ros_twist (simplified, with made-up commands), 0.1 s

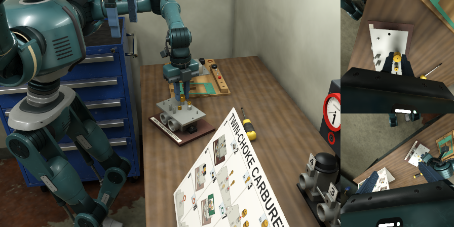R 389 -148 411, 0 0 -100, 0 100 0, 110. L 484 41 103, 0 1 -100, 76 64 1, 22. Base. Camera 738 -925 674, -25 80 -54, 96 26 -5

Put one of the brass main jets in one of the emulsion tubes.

right_twist: {linear: {x: 0.000, y: 0.000, z: 0.000}, angular: {x: 0.00, y: 0.00, z: 0.00}}
right_gripper: {position: 0.110}
left_twist: {linear: {x: 0.000, y: 0.000, z: 0.000}, angular: {x: 0.04, y: 0.01, z: -0.03}}
left_gripper: {position: 0.016}
cmd_vel: {linear: {x: 0.000, y: 0.000}, angular: {z: 0.00}}
